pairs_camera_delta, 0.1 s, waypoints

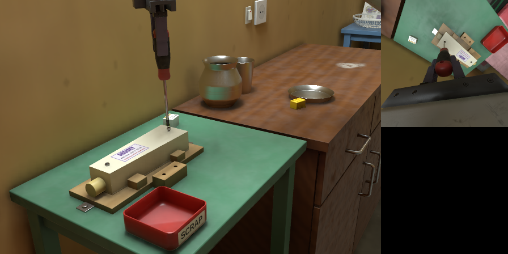R -59 -156 801, 4 92 39, 26 37 -89, 31. Base. Camera 1179, -3 -92 -39

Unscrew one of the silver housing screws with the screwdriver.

position x=+3 y=-3 z=+4 rotation rx=+1.7 ry=+51.5 rz=+21.7 grip=-9 | base forward=+1 left=+1 turn_left=+0.0
